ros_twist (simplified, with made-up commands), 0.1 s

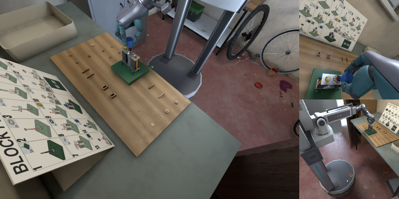R 658 -51 977, 1 1 -100, 77 -63 0, 23, tips 15 28 122, 24 64 123, 6 66 123, -8 28 65, -17 31 57. Base. Camera 1009 247 1325, -46 -21 -86, -57 81 11

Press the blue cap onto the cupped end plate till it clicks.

twist: {linear: {x: 0.022, y: 0.024, z: -0.024}, angular: {x: 0.00, y: 0.00, z: 0.00}}
gripper: {position: 0.008}
thumb: {thumb_x: 0.000, thumb_y: 0.000, thumb_z: 0.000}
index: {index_x: 0.000, index_y: 0.000, index_z: 0.000}
middle: {middle_x: 0.000, middle_y: 0.000, middle_z: 0.000}
ring: {ring_x: 0.000, ring_y: 0.000, ring_z: 0.000}
little: {little_x: 0.000, little_y: 0.000, little_z: 0.000}
cmd_vel: {linear: {x: 0.000, y: 0.000}, angular: {z: 0.00}}
